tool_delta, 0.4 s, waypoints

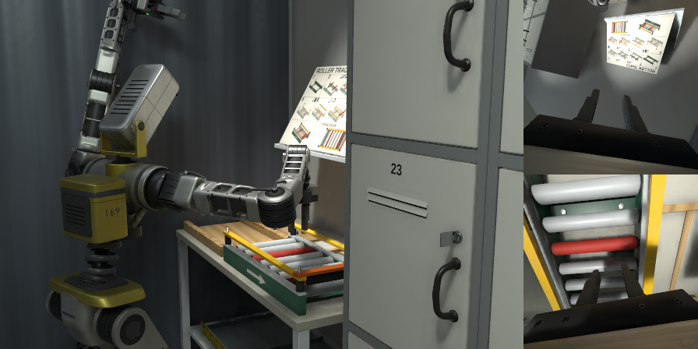R 102 419 1620, 0 100 0, 83 0 56, 38. L -258 -207 1878, 93 28 -25, 22 13 97, 41. Camera 551, 0 16 99, 100 1 0

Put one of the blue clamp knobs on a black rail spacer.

R592525530500501450500 L500500500501500500500
